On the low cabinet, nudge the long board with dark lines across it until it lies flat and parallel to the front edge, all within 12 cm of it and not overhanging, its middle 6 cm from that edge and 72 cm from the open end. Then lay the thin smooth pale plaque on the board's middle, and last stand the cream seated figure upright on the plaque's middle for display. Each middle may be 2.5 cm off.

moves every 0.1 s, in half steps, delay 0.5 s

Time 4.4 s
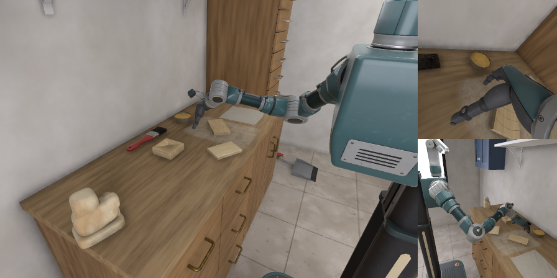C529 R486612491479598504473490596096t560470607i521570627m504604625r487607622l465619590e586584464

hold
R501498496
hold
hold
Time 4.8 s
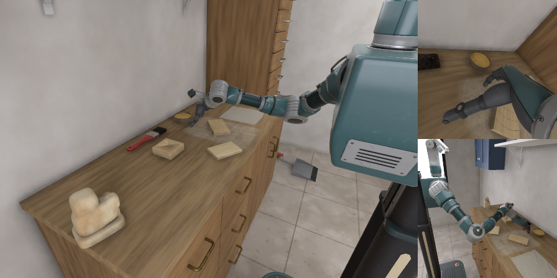C529 R486612491479598504473490596096t572470599i521565625m504604625r487607622l465619590e586584464

R502516498500502500500
R502534498500504500500
R502540498500504500500
R502532500
R502524500
R502518498
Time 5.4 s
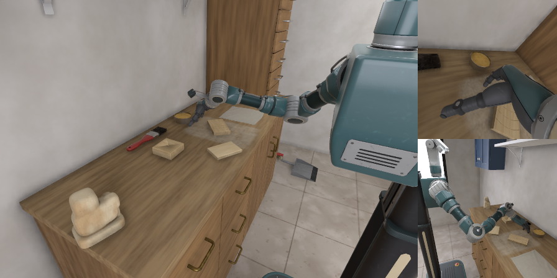C529 R486612490479598504473490596094t578475599i521565625m504604625r487607622l465619590e586584464

hold
hold
R506498501
R513494504
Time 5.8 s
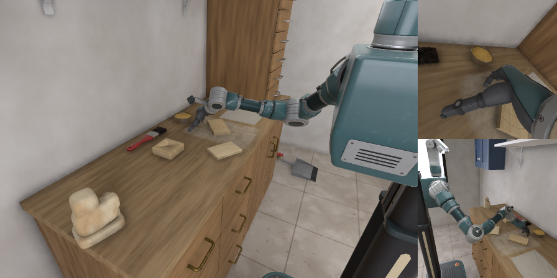C529 R487620491480598504475491596095t578475599i521565625m504604625r487607622l465619590e586586462

R526492510500502500500i501500500
R537494512
R547498514500504500500i500500499
R555498514i499500500
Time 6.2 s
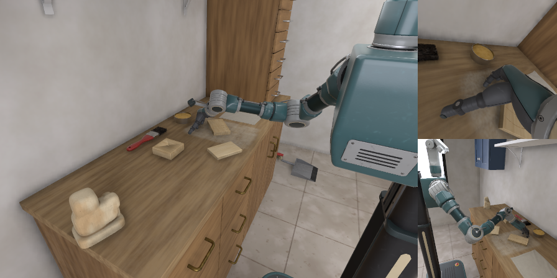C529 R487622491479598505475490596095t578474599i521565625m504604625r487607622l465619590e586587461

R563498511500506500500
R566500504500508500500e557484512
R564500495500510500500e555484511
R563500489500510500500
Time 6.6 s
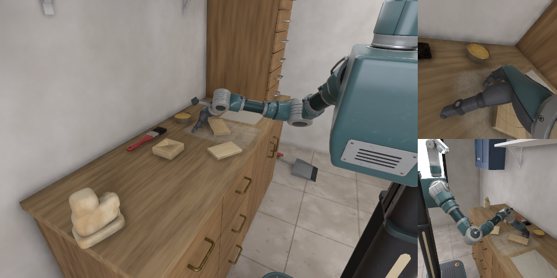C529 R491621493479598505476490597095t578474599i522565625m504604625r487607622l465619590e591586463

R561500479500508500500
R558498471500508498500
R554498464
R551500458
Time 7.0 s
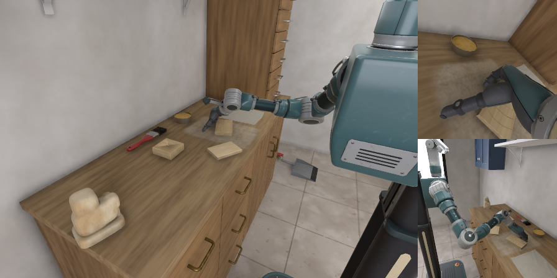C529 R504621496479598506480490598095t578474599i521565625m504604625r488607622l465619590e603584465

R547500455500496500500
R543500454500492500500e547472504
R537500459500490500500e540468507
R528500464500490500500
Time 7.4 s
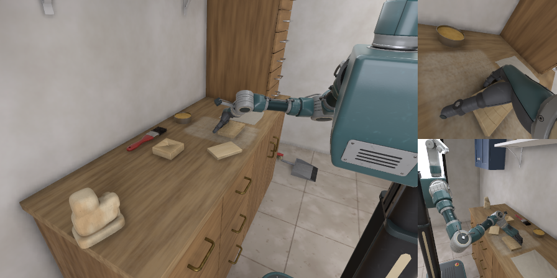C529 R517621492480598507487490599095t577474598i521565625m504604625r488607622l465619590e614581466

R520498474500492500500
R513496483500494498500
R504494491
R499486496
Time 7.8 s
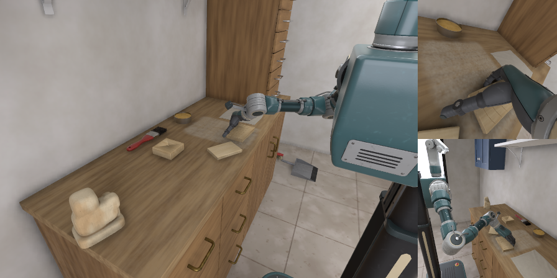C529 R527621483480598507485490598095t577474598i521565626m504604625r488607622l465619590e624578465

R496470501
R492456503
R492454503
R496460501
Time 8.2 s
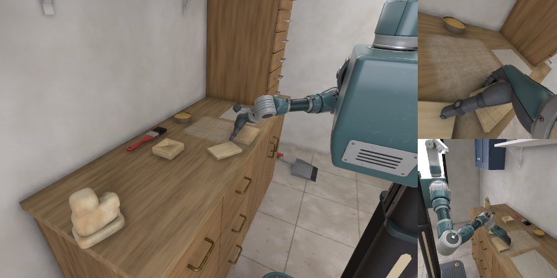C529 R532621478480598506479490597095t577474598i521565626m504604625r488607622l465619590e629573466

R498476498
hold
hold
hold
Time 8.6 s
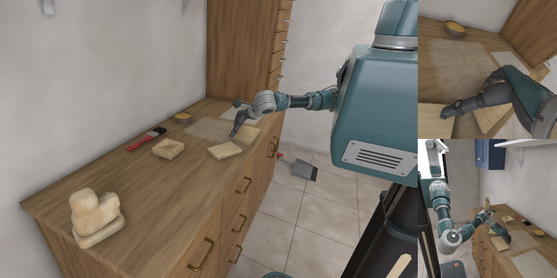C529 R531615478480598506478490597095t577474598i521565626m504604625r488607622l465619590e628572468

R493490483499494496500t469506519i500535500m500497500r500494500l507484513
R483484464501488492500t441514525i500541499m500503500r500499500l507486512
R469486441502482487500r500502500l505492507
R459494420501480484500l502497502e427544491
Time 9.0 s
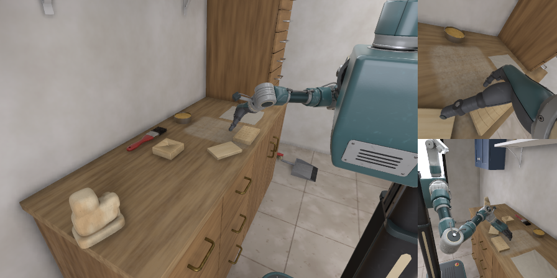C529 R530610479480598506478490597095t577474598i521565626m504604625r488607622l465619590e627571469

R453496407501478482500t489503501e410548486
R452496403501476482500t495501500e403546481
R455498407501476482500e406542476
R461502418499480484500e417530476
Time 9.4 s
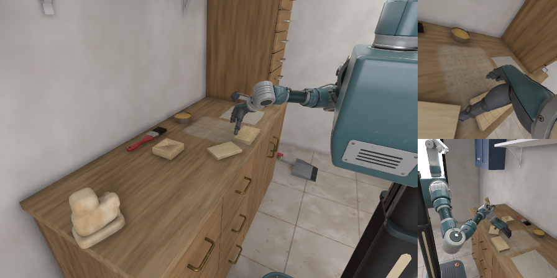C529 R528608474484599505472491596096t533482620i521600626m504605625r488605622l471606601e624572469

R474512446500486488500
R487522472501490492500
R498518488
hold
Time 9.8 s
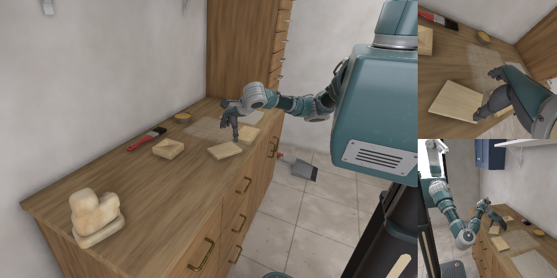C529 R518607455496600503456496590096t515488623i521605624m504607625r488607622l472604603e605583466

hold
R500498498
hold
hold
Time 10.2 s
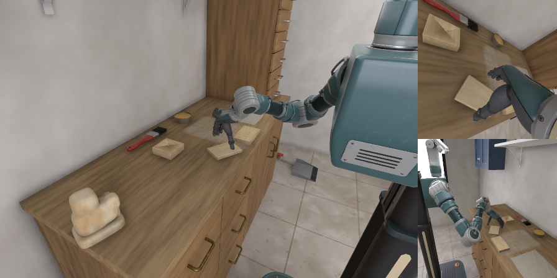C529 R513610445504600503447500585096t515488623i521605624m504607625r488607622l472604603e593588462

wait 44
R502514498
R503528495
R505538495
R506538497498498500500
R504532497
R502520498500500500500
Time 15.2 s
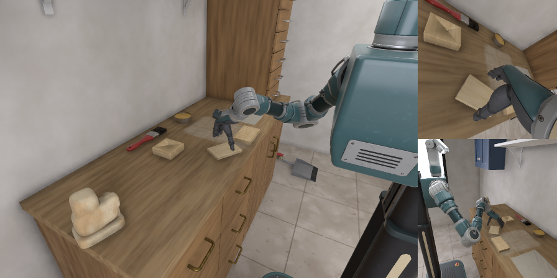C529 R513611445504600503447500585096t515488623i521605624m504607625r488607622l472604603e593588462

hold
hold
hold
hold
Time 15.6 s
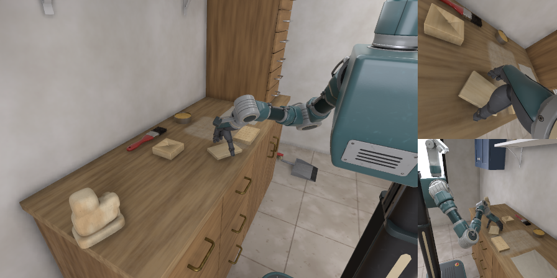C529 R514618444504600502446500584096t515488623i521605624m504607625r488607622l472604603e597589460

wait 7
Rt500505501i500496501m500499500r500499500l500499501
R502500498t500510501i500492501m500495500r500495500l500496502
Rt500509501i500493501
Rt500507500i500495500m500495500r500495500l500499501
Rt500506500i500496500m500495500r500495500
Rt500506500i500496500m500495500r500495500l500499501
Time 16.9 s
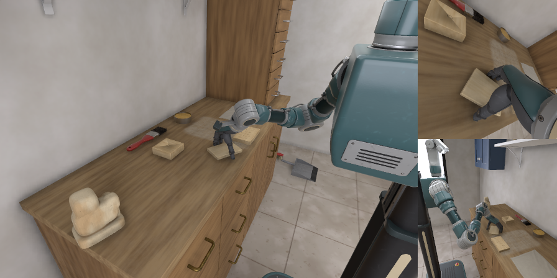C529 R514621444504600502446500584096t515488623i521605624m504607625r488607622l472604603e598590460

Rt500507500i500495500m500494500r500495500l500496502
Rt500503500i501500500m500494500r500495500l500496502
Rm500494500r500495500
Rm500494500r500495500l500496502
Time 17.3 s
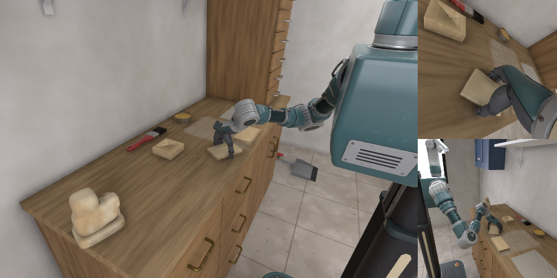C529 R514621445504600502446500584085t515499624i521596625m504602625r488601622l472601604e598590460

Rt500509501i500496501m500499501r500499500l500495502
Rt500519500i499491501m500498500r500499500
Rt500527499i499487501m500495500r500497500
R500488500t500527498i499487501m500493500
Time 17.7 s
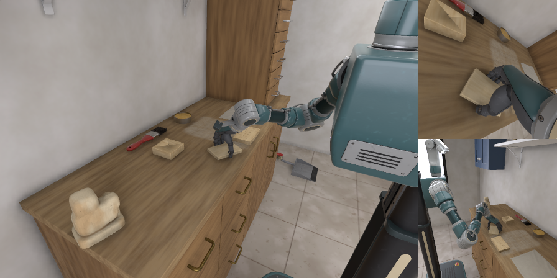C529 R514621444504600502446500584078t515502624i521595625m504595625r488595622l472597606e598590460

R502472500
R507450507500496500500
R515434516500490500500i500486501r501495501
R531442535500482500500t500525498
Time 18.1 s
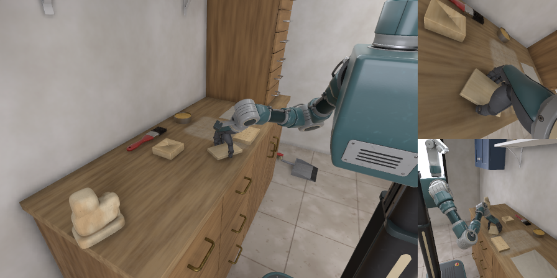C529 R514621444504600502446500584076t516503624i521594626m504594625r487594621l472592608e598590460

R546468555502474500500e591422553
R557488567500468500500r500496500e621398553
R559494569500466500500e626376544
R557496567500466500500
